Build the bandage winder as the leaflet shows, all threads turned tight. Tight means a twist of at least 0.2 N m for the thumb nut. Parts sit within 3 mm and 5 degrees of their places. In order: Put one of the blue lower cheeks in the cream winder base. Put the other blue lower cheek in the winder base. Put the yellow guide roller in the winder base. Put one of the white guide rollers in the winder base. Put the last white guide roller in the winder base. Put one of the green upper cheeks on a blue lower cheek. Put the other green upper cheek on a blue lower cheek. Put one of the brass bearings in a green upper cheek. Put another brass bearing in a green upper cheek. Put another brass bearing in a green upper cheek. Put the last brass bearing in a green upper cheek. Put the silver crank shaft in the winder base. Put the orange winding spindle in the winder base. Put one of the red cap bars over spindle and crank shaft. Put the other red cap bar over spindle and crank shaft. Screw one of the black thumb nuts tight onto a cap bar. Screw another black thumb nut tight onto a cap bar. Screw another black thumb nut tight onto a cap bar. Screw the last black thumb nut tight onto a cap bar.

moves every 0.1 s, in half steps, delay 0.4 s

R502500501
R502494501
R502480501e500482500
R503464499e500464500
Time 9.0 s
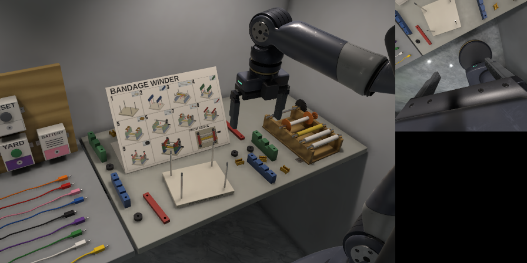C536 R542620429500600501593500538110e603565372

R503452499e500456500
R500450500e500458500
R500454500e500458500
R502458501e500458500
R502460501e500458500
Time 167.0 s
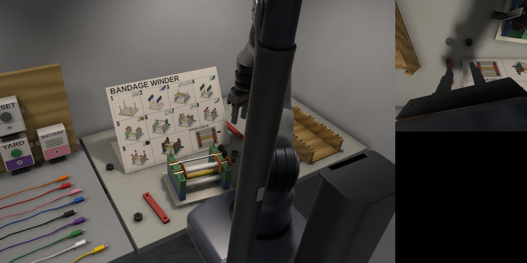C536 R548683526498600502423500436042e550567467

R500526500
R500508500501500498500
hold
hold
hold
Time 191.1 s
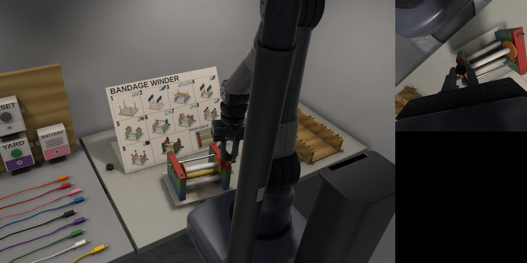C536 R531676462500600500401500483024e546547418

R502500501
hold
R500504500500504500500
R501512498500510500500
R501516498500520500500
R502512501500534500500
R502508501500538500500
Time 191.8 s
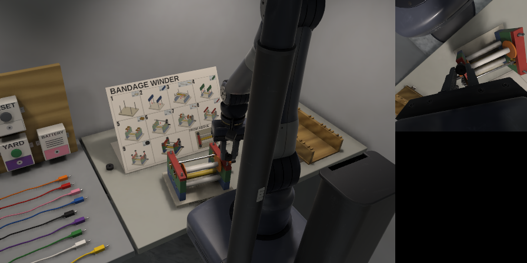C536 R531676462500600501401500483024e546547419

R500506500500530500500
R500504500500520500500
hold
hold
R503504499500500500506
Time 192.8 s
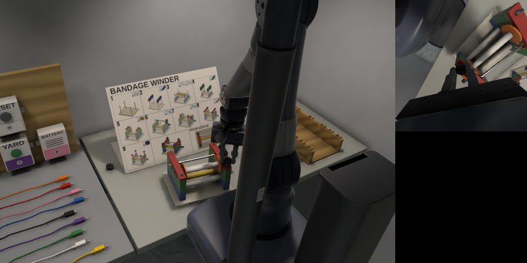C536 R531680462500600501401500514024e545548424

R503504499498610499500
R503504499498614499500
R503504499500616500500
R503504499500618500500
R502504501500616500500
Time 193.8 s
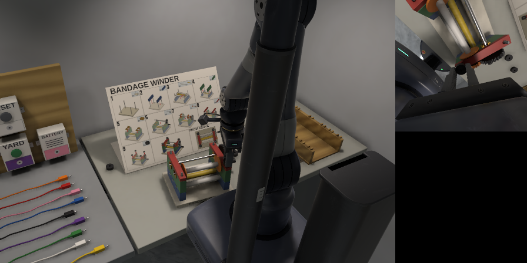C536 R531681462500600501510499599024e544548424

R502504501500618500500
R502504501500616500500
R502504501500616500500
R502504501500618500500
R502504501500618500500
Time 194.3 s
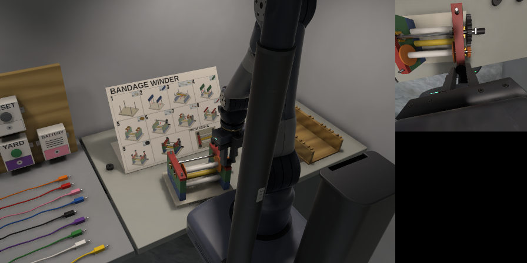C536 R531681462500600501588500548024e544548424

R502504501500618500500
R502504501500616500500
R502504501500616500500
R502504501500616500500
R502504501500616500500
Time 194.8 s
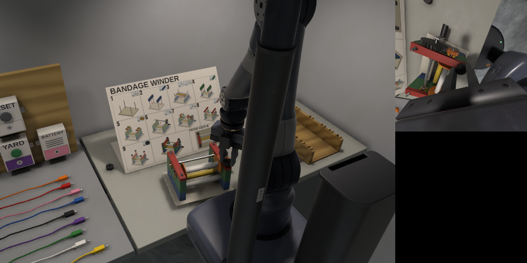C536 R531681462500600501577500436024e544548424

R503504499500618500500
R503504499500616500500
R503504499500616500500
R503504499500610500500
R503504499500570500500
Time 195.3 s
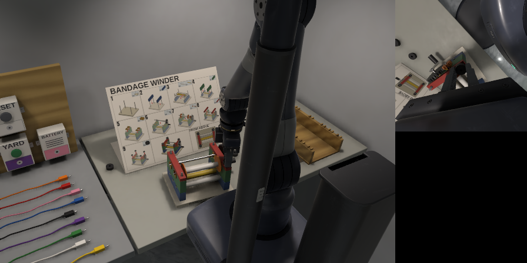C536 R531681462500600501480501402024e544548424

R503504499500526500500
hold
hold
R503502499500450500510
R503502499500400500507
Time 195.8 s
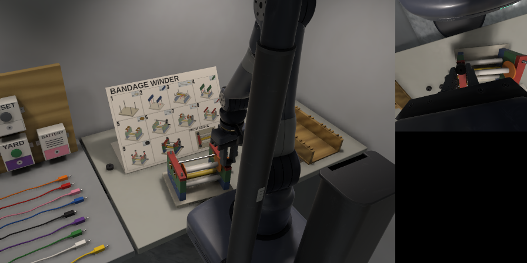C536 R531681462500600501415501448024e544548424

R503500499500382500500
R503500499500382500500
R503500499500380500500
R503502499500378500500
R502500501500380500500
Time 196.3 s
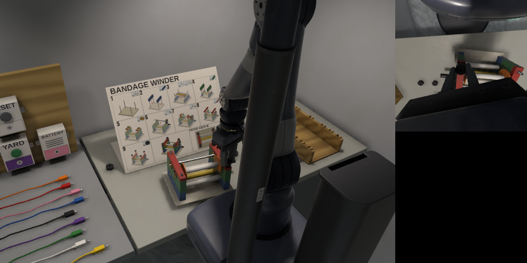C536 R531681462500600501445501416024e544548424

R500500500500380500500
R500500500500382500500
R502500501500380500500
R502500501500380500500
R500500500500382500500
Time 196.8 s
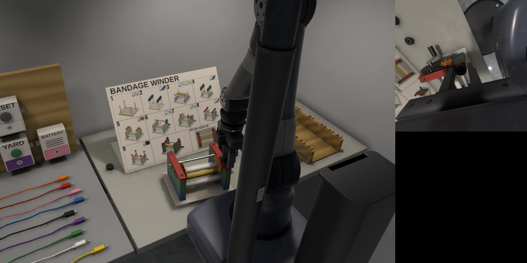C536 R531681462500600501542501409031e544548424

R500500500500382500500
R500498500500382500500
R502498501500380500500
R502500501500380500500
R500500500500380500500
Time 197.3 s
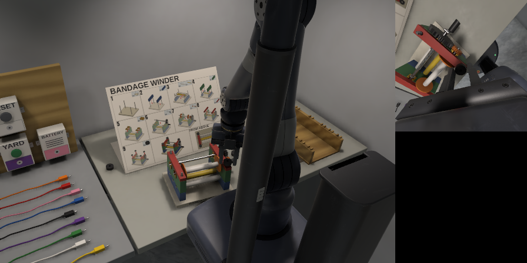C536 R531681462500600501600500508031e544548424

R500500500500380500500
R502500501502380501500
R502500501502382501500
R500500500500380500500
R500500500501380498500
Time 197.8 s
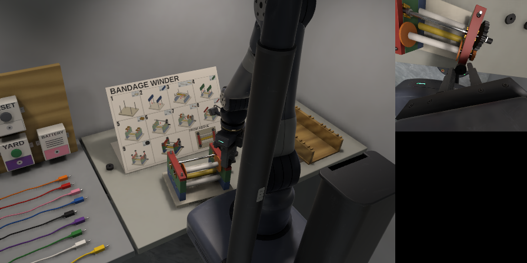C536 R531681462500600500536500593031e544548424

R500500500500380500500
R501500498500382500500
R502500501500380500500
R502500501500398500490
R500500500500482500500
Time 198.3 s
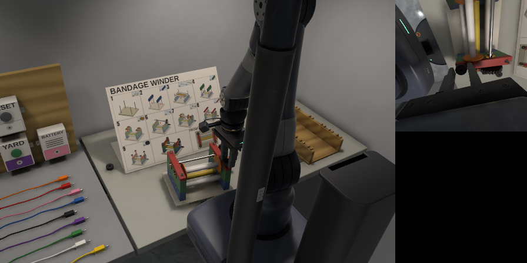C536 R531681462500600501432500573031e544548425

R500500500500570500500
R503500499500610500500
R503500499500618500500
R503500499500620500496
R502500501500618500500
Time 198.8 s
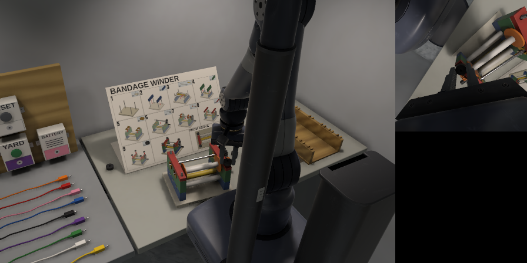C536 R531681462500600500402500521025e544548425

R502500501500622500500
R502500501500618500500
R502500501500620500500
R502500501500620500500
R502500501500620500500
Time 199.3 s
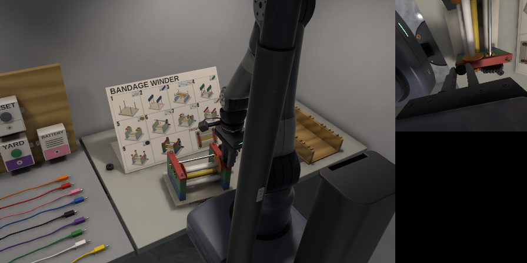C536 R531681462500600500464500593024e544548425

R502500501500620500500
R502500501500620500500
R502500501500618500500
R502500501500618500500
R502500501500620500500
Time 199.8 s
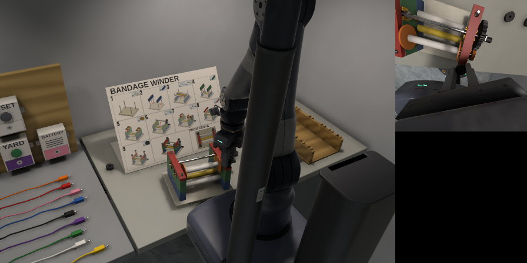C536 R531681462500600500576500565024e544548425

R502500501500618500500
R502500501500620500500
R502500501500618500500
R502500501500618500500
R502500501500620500500
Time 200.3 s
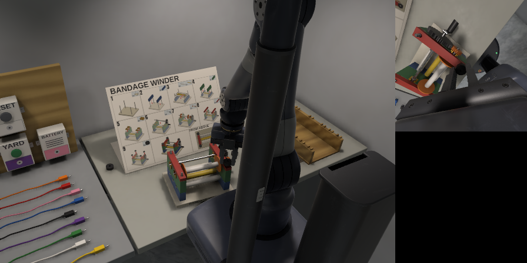C536 R531681462500600501592500460024e544548425

R502500501500618500500
R502500501500620500500
R503500499500620500500
R503500499500620500500
R503500499500610500500
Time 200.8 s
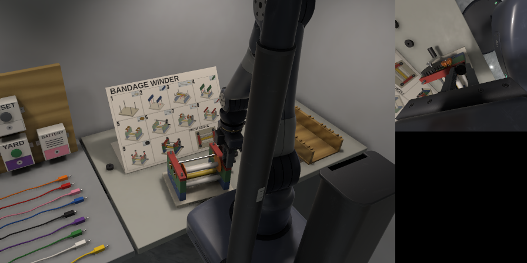C536 R531681462500600501516501401024e544548425

R503500499500570500500
hold
R503500499500504500500
hold
R503500499500492500510
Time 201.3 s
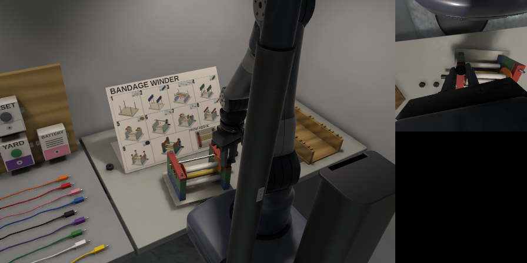C536 R531681462500600501416500446024e544548425

R503498499500450500507
R503496499501404498500
R500498500501384498500
R499498502500382500500
R501500503500382500500
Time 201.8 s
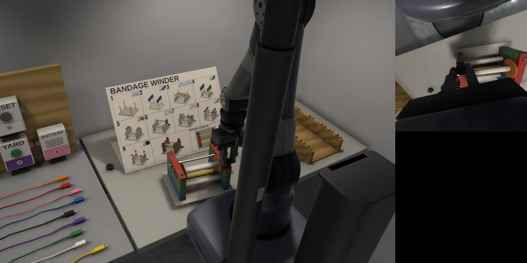C536 R531681462499600500417500444030e544548425

R502500501500382500500
R501500498500382500500
R500498500500382500500
R500500500500382500500
R500500500500382500500
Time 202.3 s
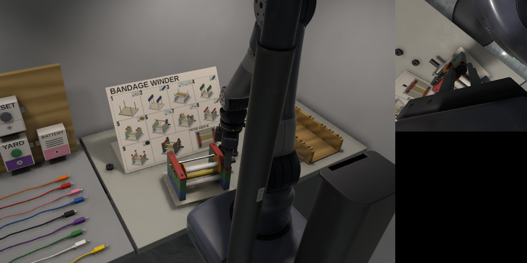C536 R531681462500600501510501400031e544548424

R502500501500382500500
R502500501500380500500
R500500500498380499500
R500500500498380499500
R500498500500380500500
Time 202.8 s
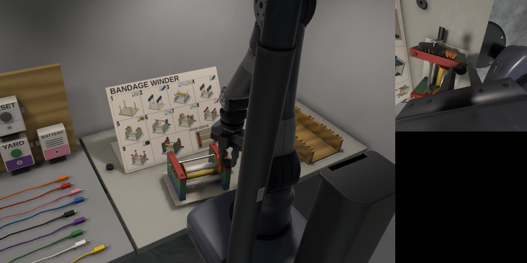C536 R531681462500600501593500464031e544548424

R503498499500382500500
R503500499500382500500
R500500500500380500500
R500500500500380500500
R502500501500380500500
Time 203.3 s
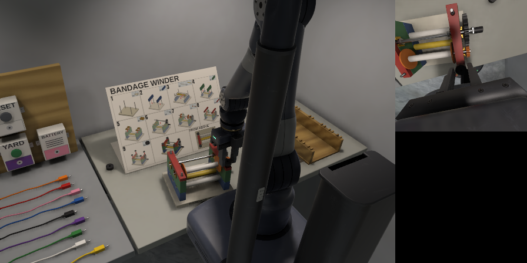C536 R531681462500600500580500560031e544548424

R502500501500382500500
R500500500500382500500
R500500500500380500500
R500500500500382500500
R502498501500382500500
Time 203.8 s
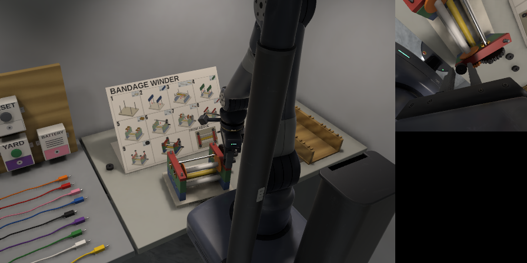C536 R531681462500600500470500595031e544548424

R502498501500396500490
R500500500500480500500
R500500500500568500500
R502500501499610502500
R502500501500620500500
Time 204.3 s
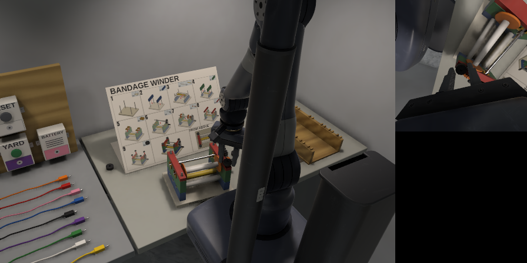C536 R531681462500600500403500526031e544548424

R502500501500622500494
R503500499500620500500
R502500501500618500500
R502500501500618500500
R502500501500618500500
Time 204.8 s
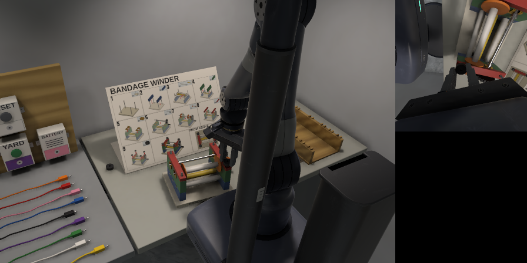C536 R531681462500600500436500577025e544548424

R502500501500620500500
R502500501500618500500
R502502501500620500500
R502502501500618500500
R502502501500618500500
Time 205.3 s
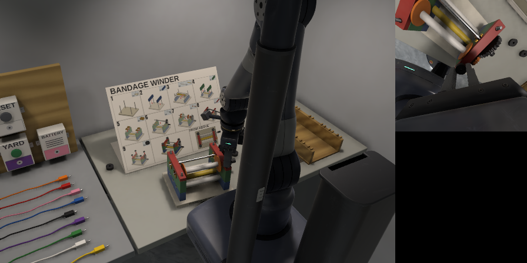C536 R531681462500600501530500595025e544548424

R502502501500618500500
R502502501500620500500
R502502501500618500500
R502502501500618500500
R502502501500620500500
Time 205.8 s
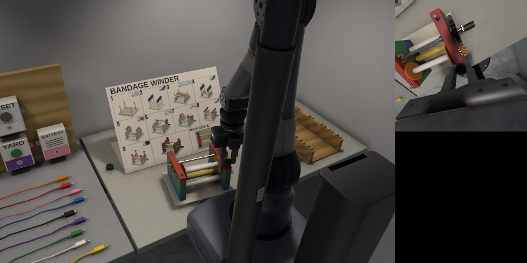C536 R531681462500600501600500504025e544548424

R502502501500618500500
R502502501500618500500
R502502501500618500500
R502502501500618500500
R503502499500618500500
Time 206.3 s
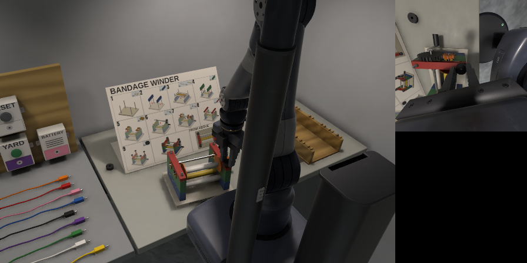C536 R531681462500600501547500412025e544548424

R503502499500620500500
R503502499500612500500
R503502499500570500500
hold
R503502499500504500500
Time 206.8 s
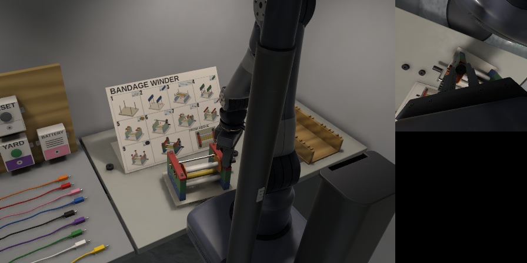C536 R531681462500600501452500413025e544548424

hold
R503502499500492500510
R503500499500450500506
R503500499500404500500
R500500500500382500500
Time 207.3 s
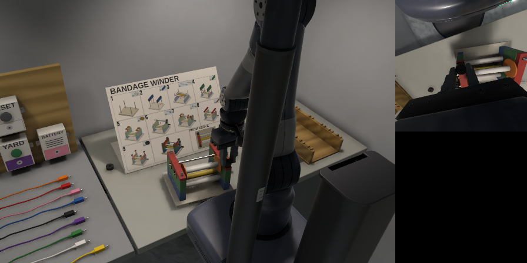C536 R531681462500600501413500450025e544548424

R500500500500382500500
R500498500501380498500
R502498501500382500500
R502500501500382500500
R502500501500380500500
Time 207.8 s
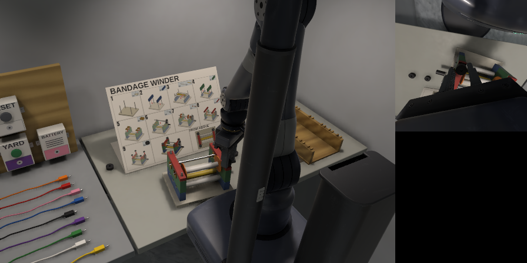C536 R531681462500600501466500406031e544548424

R500500500500382500500
R500500500500382500500
R500500500500382500500
R500500500500380500500
R500500500500380500500
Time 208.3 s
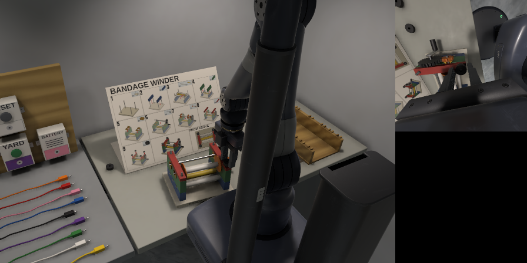C536 R531681462500600501569500428031e544548424

R502500501500382500500
R502500501500380500500
R500500500500380500500
R500500500500382500500
R502498501500382500500
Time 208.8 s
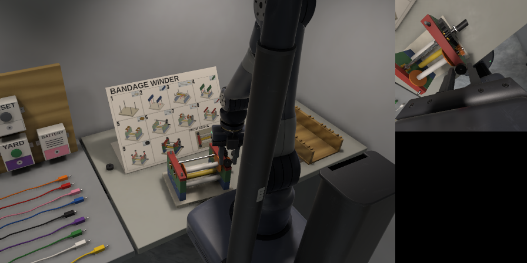C536 R531681462500600501598500519031e544548424

R503498499500382500500
R501500498500380500500
R500500500500382500500
R500500500500382500500
R502500501502382501500
